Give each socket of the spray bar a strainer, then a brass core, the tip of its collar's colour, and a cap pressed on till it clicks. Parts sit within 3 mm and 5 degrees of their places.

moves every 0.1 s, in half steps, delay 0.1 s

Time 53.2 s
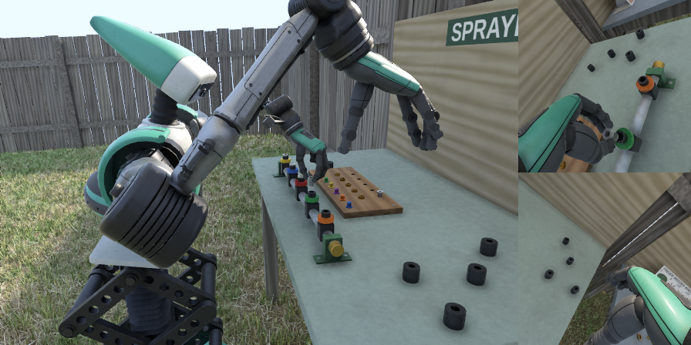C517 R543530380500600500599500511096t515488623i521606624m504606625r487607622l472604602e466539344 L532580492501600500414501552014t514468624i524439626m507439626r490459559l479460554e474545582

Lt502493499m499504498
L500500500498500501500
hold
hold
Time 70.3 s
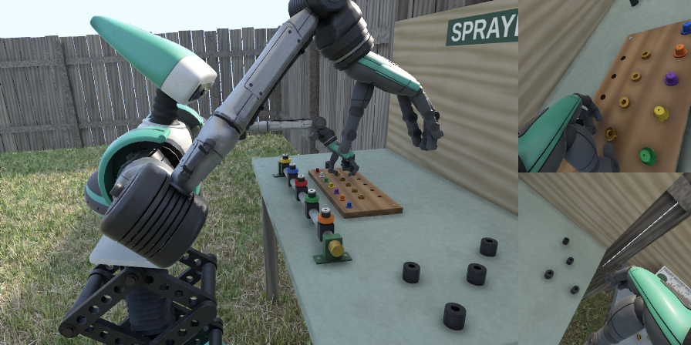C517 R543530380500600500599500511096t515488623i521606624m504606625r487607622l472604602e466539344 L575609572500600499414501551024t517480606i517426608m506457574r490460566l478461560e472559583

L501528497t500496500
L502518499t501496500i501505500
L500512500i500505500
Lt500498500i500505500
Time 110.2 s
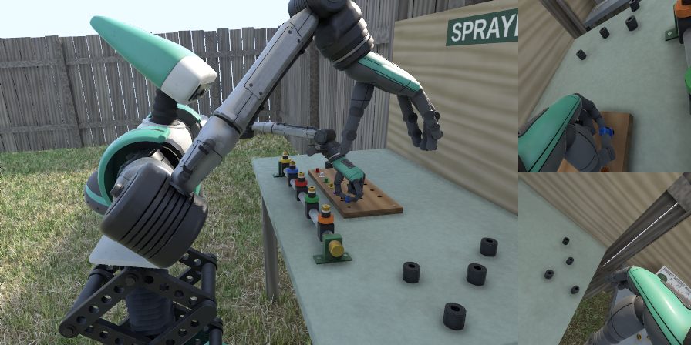C517 R543530380500600500599500511096t515488623i521606624m504606625r487607622l472604602e466539344 L564607510500600500431499572002t518466606i518443608m507456569r490460561l479460555e479555577

L448442565m500500497r500499497l500500498
L444448573
L439456576500500500500m500500497r500499498l500499498
L438460579e420486539
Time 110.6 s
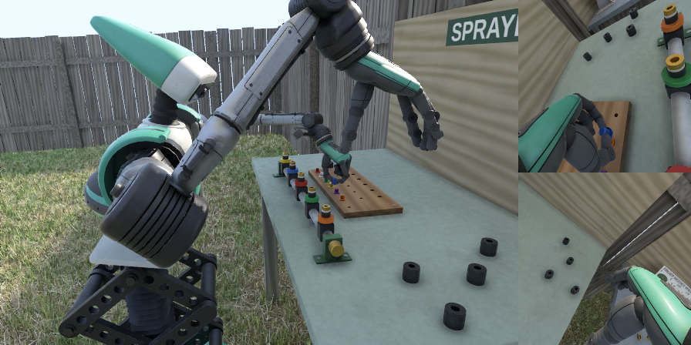C517 R543530380500600500599500511096t515488623i521606624m504606625r487607622l472604602e466539344 L555595523500600500431500572002t518466606i518443608m507456565r490459558l479460553e468552586

L438464579m500499498r499499498e421486533
L439468581e417490528
L438474582
L438472582
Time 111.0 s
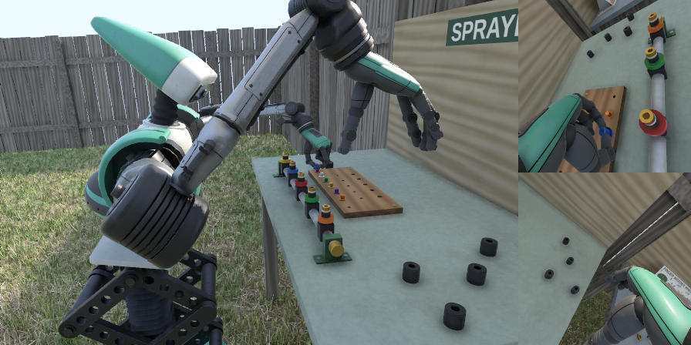C517 R543530380500600500599500511096t515488623i521606624m504606625r487607622l472604602e466539344 L542588539501600501431500572002t518466606i518443608m507456563r490458556l478459551e451549593

L436478580498500501500
L440482575
L453488562
L467494544501500502500
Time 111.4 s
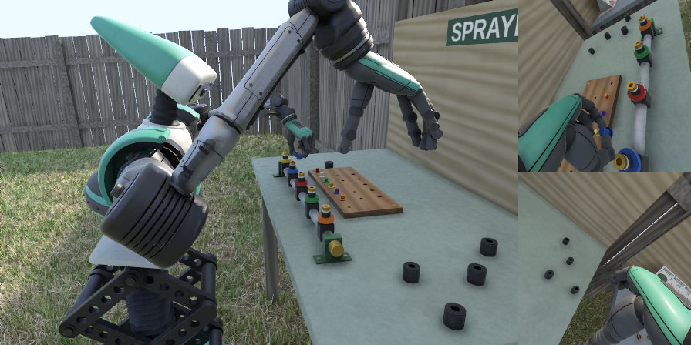C517 R543530380500600500599500511096t515488623i521606624m504606625r487607622l472604602e466539344 L530583556501600500430501572002t518466606i518443608m507455563r490458556l478459551e435549596

L483498524
hold
hold
hold
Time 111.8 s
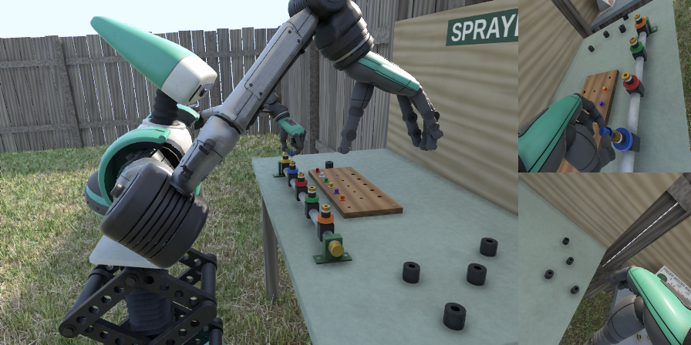C517 R543530380500600500599500511096t515488623i521606624m504606625r487607622l472604602e466539344 L525582562500600500430500572002t518466606i518443608m507455563r490458556l478459551e429549596

L503512501494500499500
L503526501491500497500
L503528501
L500518500
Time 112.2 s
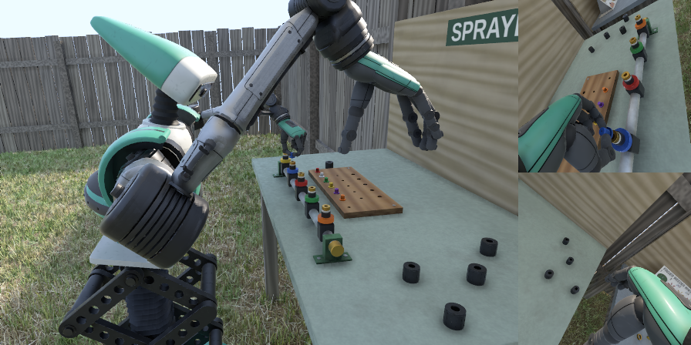C517 R543530380500600500599500511096t515488623i521606624m504606625r487607622l472604602e466539344 L526585562501600497430503572002t518466606i518443608m507455563r490458556l478459551e429549596

L500512500
L500508500
hold
hold
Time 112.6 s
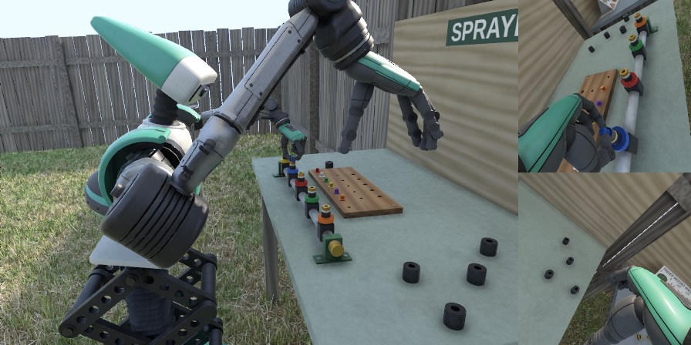C517 R543530380500600500599500511096t515488623i521606624m504606625r487607622l472604602e466539344 L526588562501600496430504572002t518466606i518443608m507455563r490458556l478459551e428550596

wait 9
Lt499496498i502509495r500499499l500499500
hold
hold
Lt500498499i501505498
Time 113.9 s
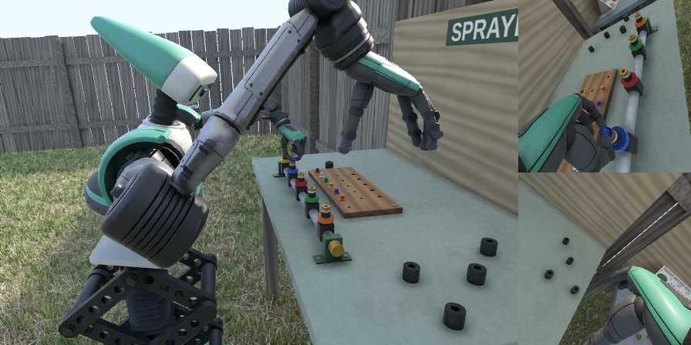C517 R543530380500600500599500511096t515488623i521606624m504606625r487607622l472604602e466539344 L526588561502600496430504572002t518466606i519443608m507455563r490457556l478458551e428550596

Lt501500500i499501500
Lt500501500i499499500
Lt500502500i499498499r500501500
Lt500503500i500498499
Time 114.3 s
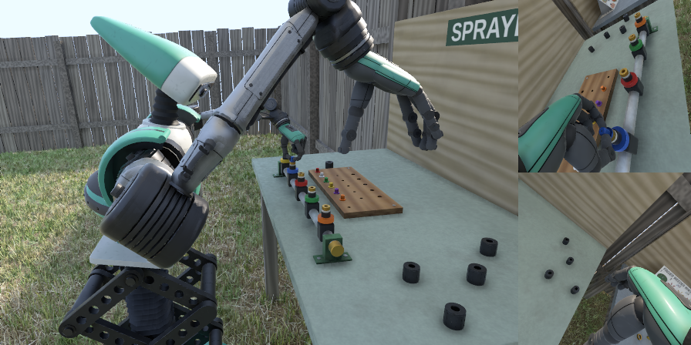C517 R543530380500600500599500511096t515488623i521606624m504606625r487607622l472604602e466539344 L526588561502600496430504572003t518467606i518442609m507455563r490457556l478458551e428550596

Lt500503501i500497500
Lt499507500i499491500m500501504r500500503l500501501
Lt499507501i499490500m500501506r500501504l501503503
Lt499505500m500500506r500501507l501503504
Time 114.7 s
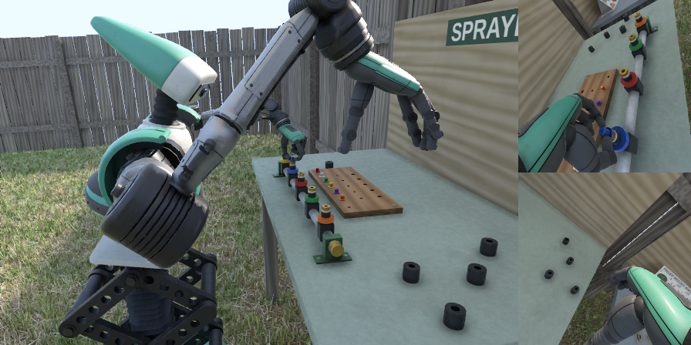C517 R543530380500600500599500511096t515488623i521606624m504606625r487607622l472604602e466539344 L526588562501600496430504572010t518471607i518437608m507456563r490458557l478458551e428550596

Lt500501500m500500506l501501505
L500494500t500500499m499500506r500501504l500500504
L500482500r500501503l500500503
L502468499r500500502
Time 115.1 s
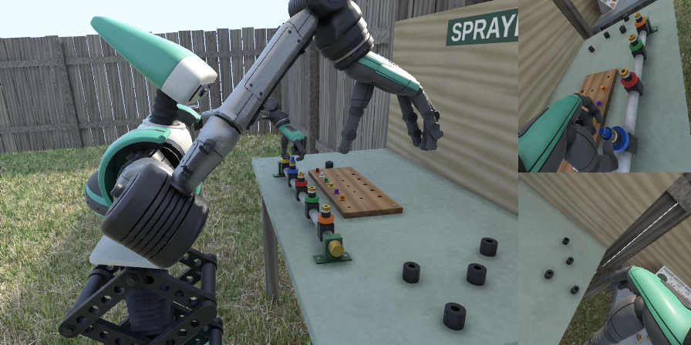C517 R543530380500600500599500511096t515488623i521606624m504606625r487607622l472604602e466539344 L526588562501600496430504572018t517476607i517430608m507457572r490459563l478461557e428550596

L509460499m500500501r500500502l501500502
L527468496
L556490490
L577518485503500501500
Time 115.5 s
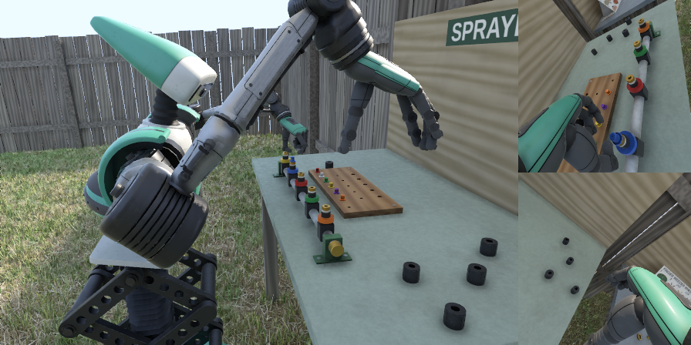C517 R543530380500600500599500511096t515488623i521606624m504606625r487607622l472604602e466539344 L528581561502600496430504572018t517476606i517430608m506457574r490460566l479461559e431549596

L585540485
L579554487503500501500e576504487
L574562488503498501500e569506484
L570566488e561510482
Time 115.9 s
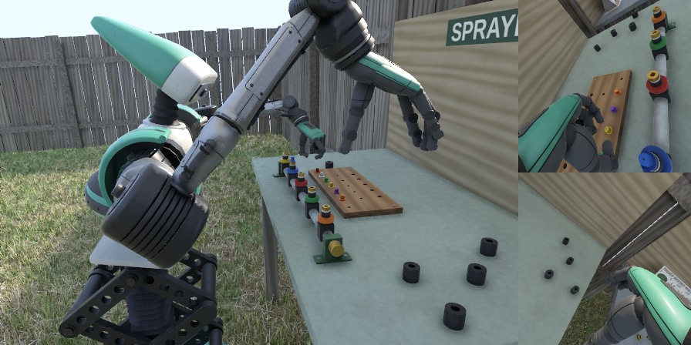C517 R543530380500600500599500511096t515488623i521606624m504606625r487607622l472604602e466539344 L544588558500600497431502572018t517476606i517430608m506457574r490460566l479461560e447550594

L562572488504500499500
L553566492
L537554494
L522536497
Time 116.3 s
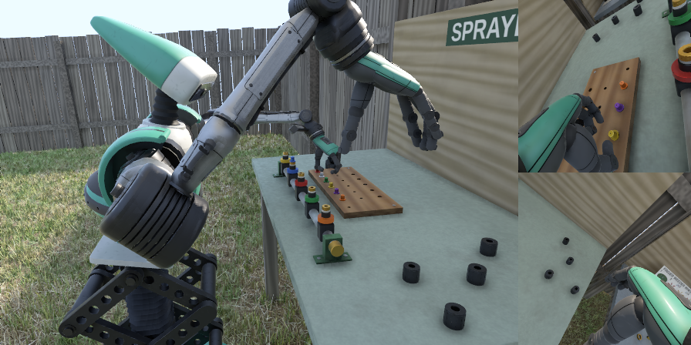C517 R543530380500600500599500511096t515488623i521606624m504606625r487607622l472604602e466539344 L558601556500600499431500572018t517476606i517430608m506457574r490460566l479461560e460553590

L509516499
hold
hold
hold
